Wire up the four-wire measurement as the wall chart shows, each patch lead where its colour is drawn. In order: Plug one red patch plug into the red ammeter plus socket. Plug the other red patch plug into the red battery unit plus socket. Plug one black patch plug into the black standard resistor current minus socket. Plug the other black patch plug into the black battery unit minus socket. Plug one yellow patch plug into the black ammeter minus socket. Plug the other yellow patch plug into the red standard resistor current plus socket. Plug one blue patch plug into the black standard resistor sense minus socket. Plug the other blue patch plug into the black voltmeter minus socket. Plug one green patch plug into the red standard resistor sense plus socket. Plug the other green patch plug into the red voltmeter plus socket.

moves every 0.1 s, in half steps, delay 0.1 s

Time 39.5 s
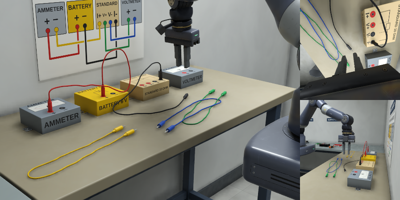C519 R530587589509599513420500560023e561488517

R509544487528464483500
R510544488525470488500
R509536489519478493500
R507522493512486496500
hold
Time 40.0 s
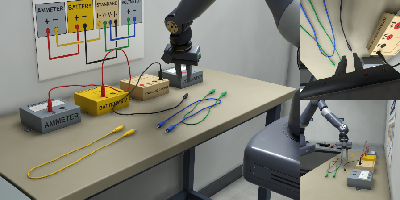C519 R532598586514591538406500534023e557485512

R503500499
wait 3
R501500498
R503500499
hold
hold
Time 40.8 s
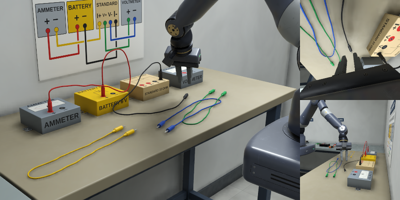C519 R532598586514591540406500533023e557485512

hold
R504508505500498500504
R506520513
R507534522500498500500
R505544525500496500500
R505546518
